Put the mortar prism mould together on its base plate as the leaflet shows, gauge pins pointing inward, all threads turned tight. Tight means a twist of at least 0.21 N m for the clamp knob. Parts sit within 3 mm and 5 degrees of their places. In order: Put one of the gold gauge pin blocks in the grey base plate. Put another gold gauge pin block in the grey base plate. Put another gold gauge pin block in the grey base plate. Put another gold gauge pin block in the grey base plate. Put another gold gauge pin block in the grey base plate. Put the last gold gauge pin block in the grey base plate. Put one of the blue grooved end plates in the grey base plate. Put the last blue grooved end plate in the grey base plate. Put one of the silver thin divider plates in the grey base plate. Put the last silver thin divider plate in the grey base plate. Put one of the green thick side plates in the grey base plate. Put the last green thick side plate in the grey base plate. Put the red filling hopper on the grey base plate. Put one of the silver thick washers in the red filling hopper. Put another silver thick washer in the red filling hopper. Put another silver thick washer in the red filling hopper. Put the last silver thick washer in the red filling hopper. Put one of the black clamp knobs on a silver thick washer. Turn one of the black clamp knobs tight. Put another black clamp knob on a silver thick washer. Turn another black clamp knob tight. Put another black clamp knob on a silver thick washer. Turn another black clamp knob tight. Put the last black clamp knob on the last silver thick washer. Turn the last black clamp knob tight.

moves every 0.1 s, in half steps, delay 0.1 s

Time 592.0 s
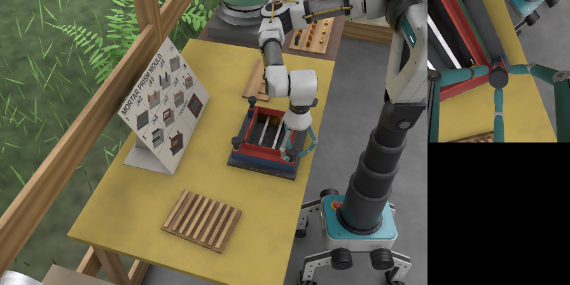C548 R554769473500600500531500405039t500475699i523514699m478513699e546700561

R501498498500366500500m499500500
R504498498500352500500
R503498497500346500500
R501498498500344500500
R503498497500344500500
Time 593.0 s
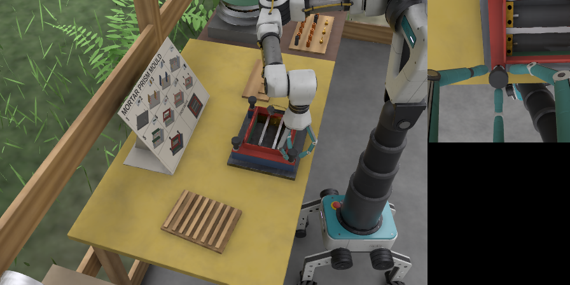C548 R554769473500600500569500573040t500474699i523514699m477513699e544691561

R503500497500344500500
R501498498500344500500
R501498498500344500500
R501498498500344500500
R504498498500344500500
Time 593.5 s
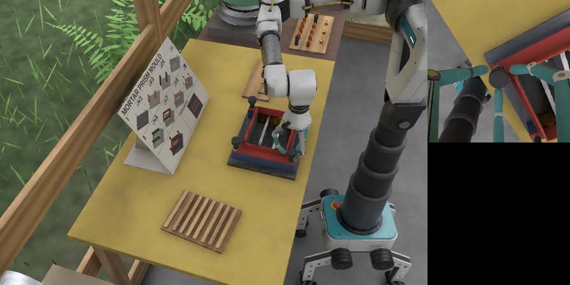C548 R554769473500600500465500594040t500474699i523514699m477513699e544687560

R503498497500344500500
R503498497500344500500
R501500498500344500500
R501500498500344500500
R501498498500344500500
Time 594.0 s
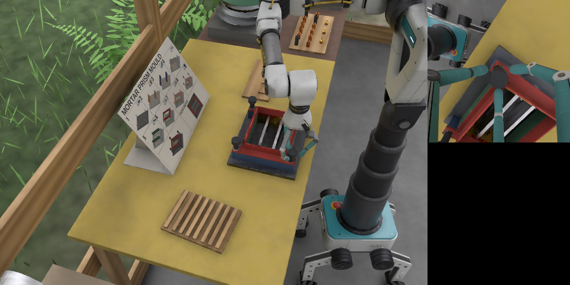C548 R554769473500600500400500509040t500474699i523514699m477513699e543684560

R503498497500344500500
R504498498500344500500
R504498498502344501500e498480499
R501498498502352501500t500501500i498499500m502499500
R503498497502394501500t500503500i497498500m504498500
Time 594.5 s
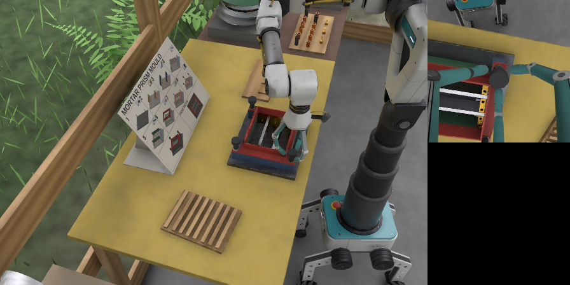C548 R554769473499600500448500415040t500474699i523514699m477513699e543681559

R503500497501440498500i497498500
Rt500503500i497498500m504498500
R501498498500494500500t500503500i497498500m504498500
Rt500503500i497498500
Rt500503500i497498500m499500500
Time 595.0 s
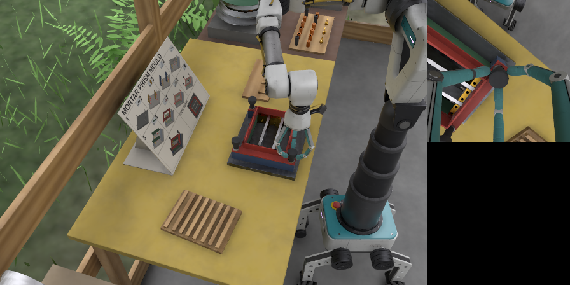C548 R554769473500600500482500402030t500478699i518511699m482511699e543679559

Ri495497498m505497498
Rt500512496i483490494m518490493
Rt500520493i474485489m528484489
R501498498500508500500
R501498498500546500500
R503498497500592500500m525486490
R503498497500626500500i474486489
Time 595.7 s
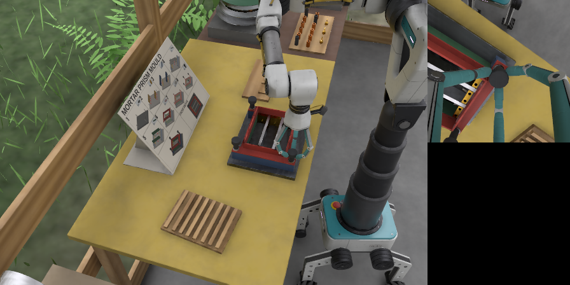C548 R554769473500600500469500405025t500481698i517509699m484510699e543679559

R503498497500640500500
R503498497500644500500
R503498497500646500500
R503498497500648500500
R503498497500648500500
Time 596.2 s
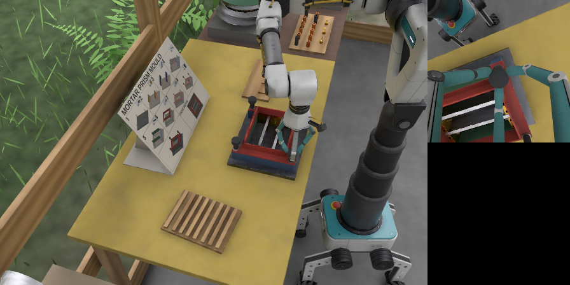C548 R554769473500600500403500475025t500481698i517509699m484510699e543682559

R503498497500648500500
R503498497500648500500
R503498497500648500500
R501498498502648501500
R501498498502648501500
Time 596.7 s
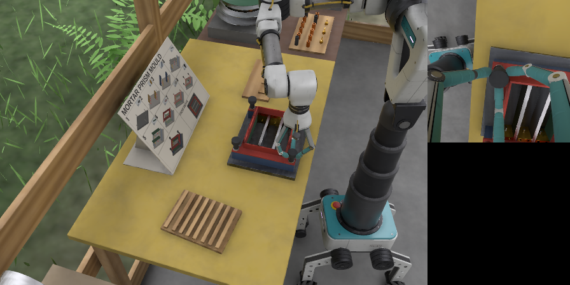C548 R554769473500600500431500572025t500481698i517509699m484510699e543685560

R501498498500644500500i473487489m524485490
R501498498500626500500
R501498498500604500500
R501498498502588501500e501502506
R501498498502582501500
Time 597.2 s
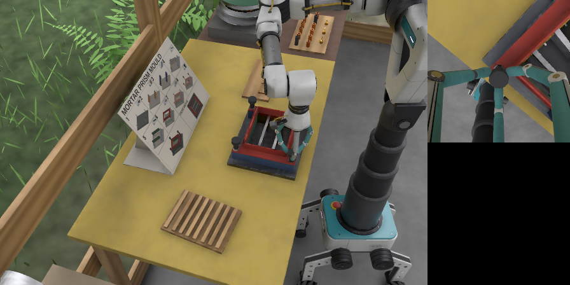C548 R554769473501600500515500599025t500481698i517510699m484509699e544688560

R501498498500580500500
R501498498500578500500
R501498498500578500500t500521493i469485487m528482488
R501498498502574501500t500524491i466484484m531480485
R501498498502554501500t500527490i462482482m534477483
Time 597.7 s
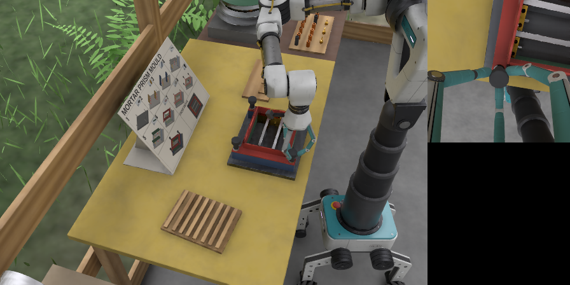C548 R554769473501600500565500576025t500481698i518509699m485511699e544690561

Ri461484482m532476483
Rt500526490i460485482m531475483
Ri459486481m531474483
hold
hold
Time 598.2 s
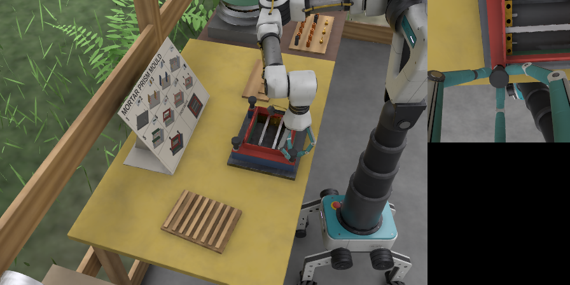C548 R554769473500600500578499563025t500481698i518507699m486512698e544690560

R501498498499518502500i459487481m530473483
R501498498499534502500
R503498500500546500500
R501498498500548500500i458488481m530472483
R501498498500536500500
